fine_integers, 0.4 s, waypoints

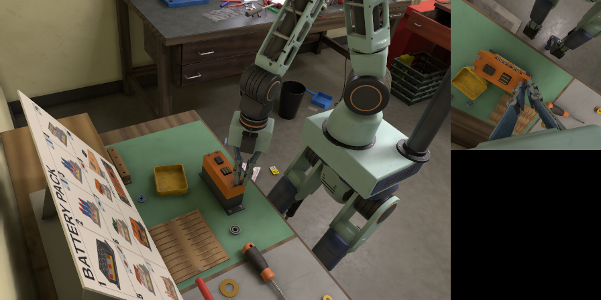R 353 -35 113, 0 0 -100, -74 67 0, 8. Base. Camera 790 469 795, -44 -60 -67, -85 51 11
35337,-3460,11292,-12699,28719,-23,769,0,0,0

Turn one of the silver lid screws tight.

35388,-3331,11195,1265,31307,-13,0,-18,4,-1
